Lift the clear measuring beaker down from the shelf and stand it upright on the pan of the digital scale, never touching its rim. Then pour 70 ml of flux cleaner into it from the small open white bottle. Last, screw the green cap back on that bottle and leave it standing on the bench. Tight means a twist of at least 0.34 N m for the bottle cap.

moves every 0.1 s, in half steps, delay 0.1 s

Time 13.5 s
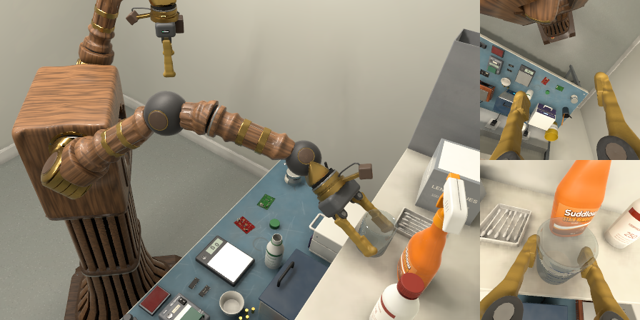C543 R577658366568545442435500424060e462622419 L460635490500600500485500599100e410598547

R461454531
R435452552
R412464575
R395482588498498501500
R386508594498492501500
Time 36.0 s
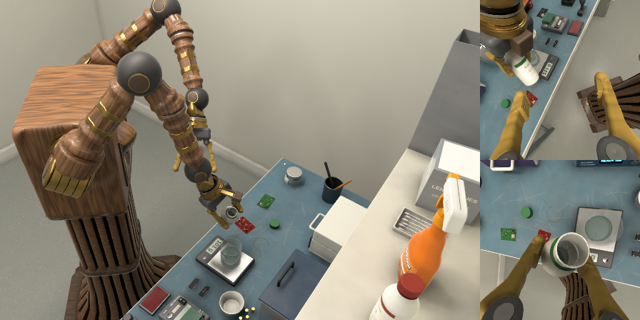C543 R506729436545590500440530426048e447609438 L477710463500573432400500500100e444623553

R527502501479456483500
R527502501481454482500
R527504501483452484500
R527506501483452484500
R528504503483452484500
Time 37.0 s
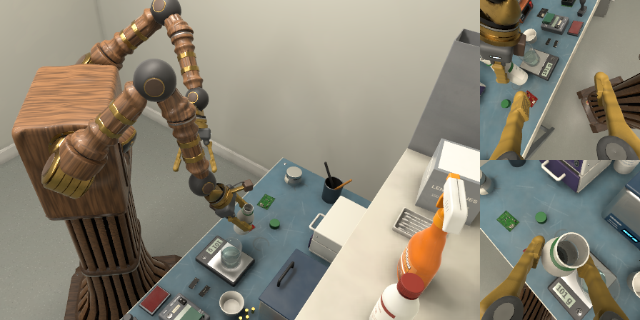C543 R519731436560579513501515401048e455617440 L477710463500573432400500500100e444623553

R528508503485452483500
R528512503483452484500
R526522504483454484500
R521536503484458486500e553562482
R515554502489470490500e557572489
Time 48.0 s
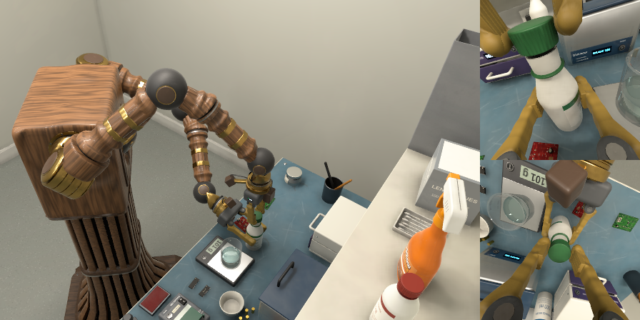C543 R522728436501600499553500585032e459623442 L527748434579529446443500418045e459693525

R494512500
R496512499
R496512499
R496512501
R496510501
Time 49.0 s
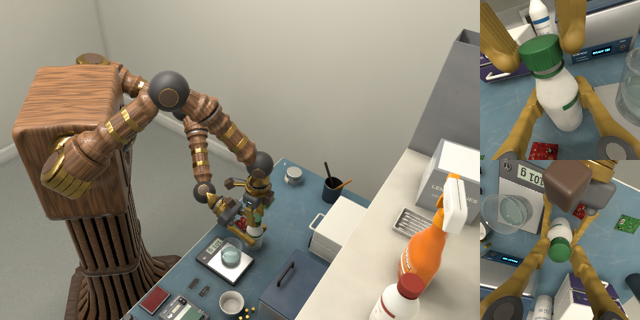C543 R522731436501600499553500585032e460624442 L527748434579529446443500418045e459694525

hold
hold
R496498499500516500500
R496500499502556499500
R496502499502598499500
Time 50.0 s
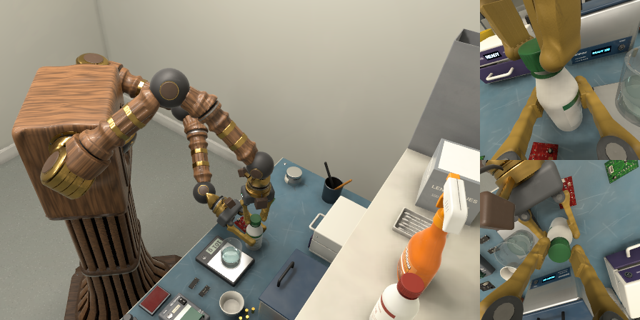C543 R523731436501600500600499504032e460628452 L527748434579529446443500418045e459694525

R495502497500648500500e523536502
R493502496500648500500e524534498
R493502496500648500500e524532496
R493502496502650499500e524532496
R493502496502650499500e524532496
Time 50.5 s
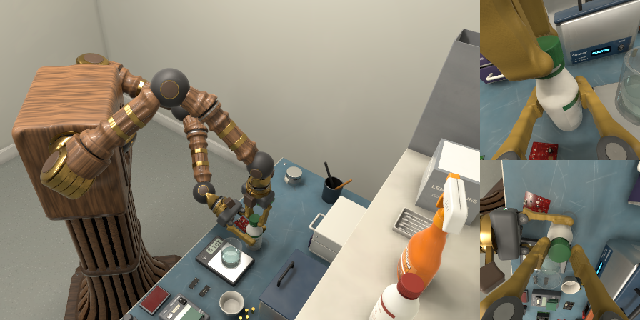C543 R523731436501600500560499420032e460628453 L526748434579528446443500418045e459694525

R493502496502650499500e524534498
R493502498501648502500e524532496
R491504498501648502500e524532496
R491504498501648502500e524532496
R491504498501648502500e524532496 L498498501
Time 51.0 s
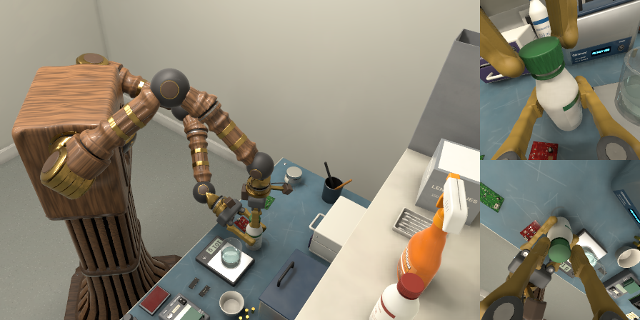C543 R523731436502600500466500406032e460628453 L526748434579529446443500418045e459694525

R491502498501648502500e524534498
R492504500502650501500e524534498
R492502500502650501500e524534498
R492504500502646501500e526534497
R492502500501634504500e526534497
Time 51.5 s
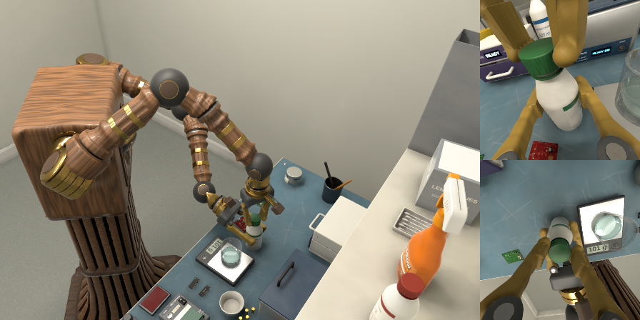C543 R523731436502600500403502476032e459628453 L527748434579529446443499418045e459694525

R492502502501618504500e526534497
R492504502501596504500
R492504502501576502500e526536497
R494502502501556502500
R494502502501540502500
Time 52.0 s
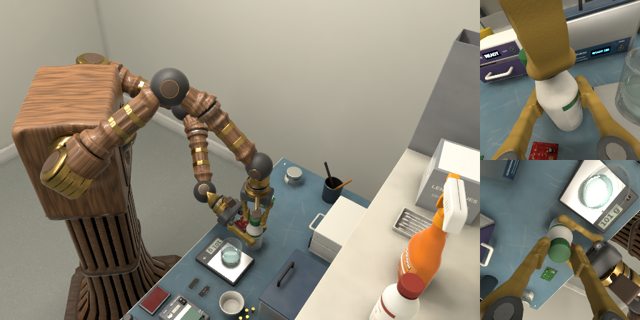C543 R522731436502600499407502537032e459629453 L527748434578529445442499418046e459694525

hold
R494502502502514501500
hold
hold
hold
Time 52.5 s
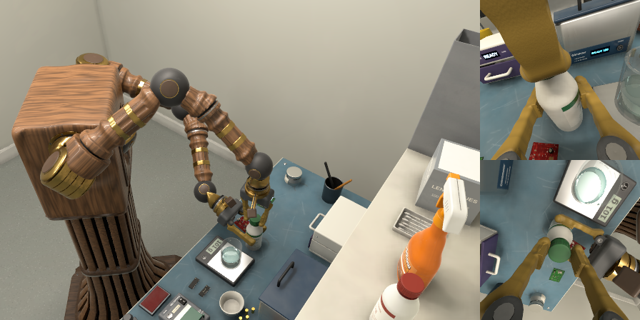C543 R522731436502600499411502545032e459629454 L527748434578529444442499419045e459693525

R496498499500500500500
hold
hold
hold
R494498500500502500524 L496496501500498500527
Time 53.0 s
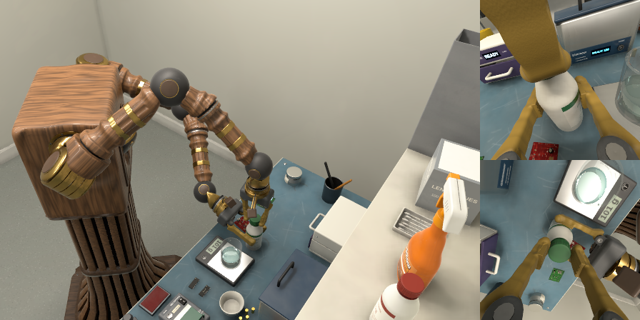C543 R522731436502600499411502545032e459629454 L527748434578529445443500418045e459693525

hold
hold
hold
hold
hold
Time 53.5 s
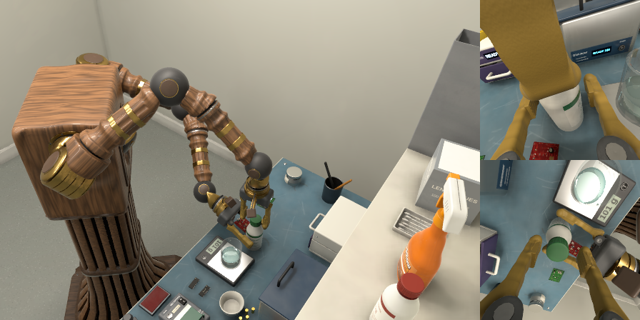C543 R522731436502600499411502545056e459629454 L527748434579529446443500418072e459693525

R498496501 L492498502
R496486501502504501500 L485494506
R496472501e518512483 L475490515500500500504
R492446500e507490471 L459482525
R481426499e495474472 L444478538499500498506
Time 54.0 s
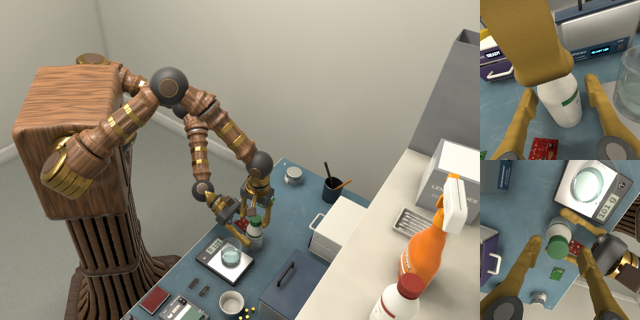C543 R522728436501600500412501547056e458627453 L524747436579529446443499418076e460692528

R457412495e475460484 L426472549
R432412493e460456496 L417468555499500498503
R417424493e453458504 L417468555
R415438493e456466507 L426472549
R430456494e472480505 L442478538
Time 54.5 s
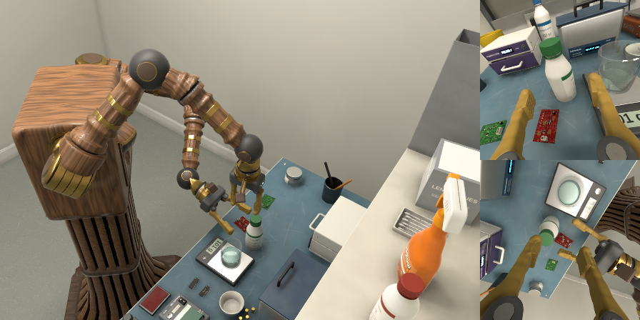C543 R511713435502600500412501547056e446614452 L510742445579529445443500418084e462687540

R447468495 L457484526
R466482497 L473490515
hold
hold
hold
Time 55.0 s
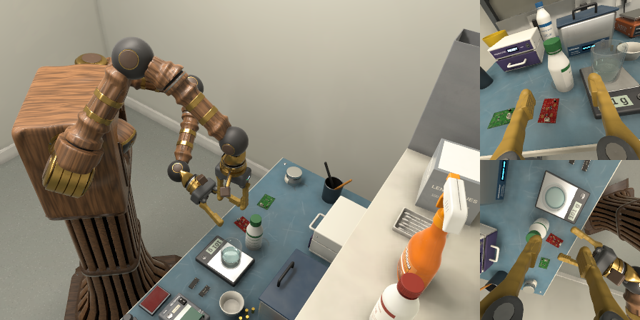C543 R505709434501600500412501547056e440610453 L505740449579529445443500418084e462686543

hold
hold
hold
hold
hold
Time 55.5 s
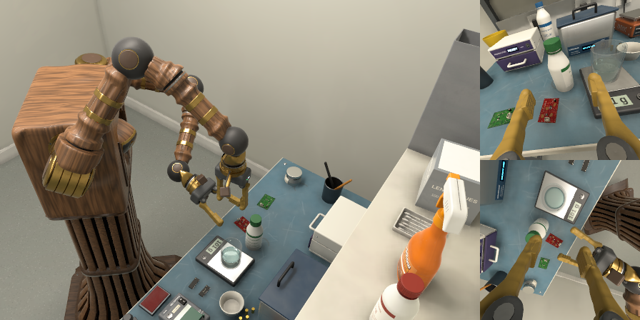C543 R505709434501600500412501547056e440610453 L505740449579529445443500418084e462686543

hold
hold
hold
hold
hold
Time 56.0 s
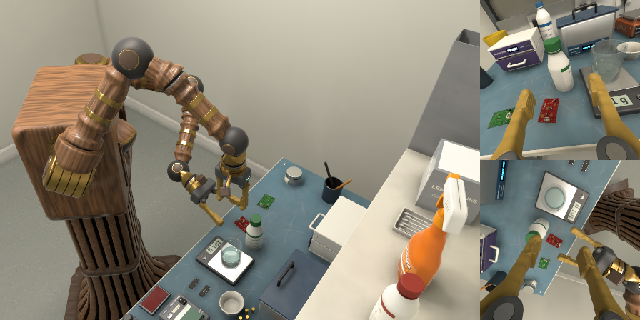C543 R505709434501600500412501547056e440610453 L505740449579529445443500418084e462686543

hold
hold
hold
hold
hold
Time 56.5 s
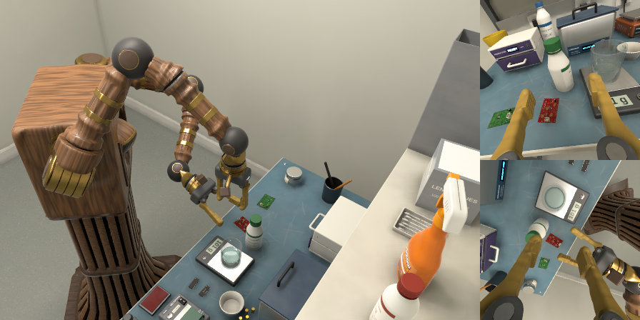C543 R505709434501600500412501547056e440610453 L505740449579529445443500418084e462686543

done
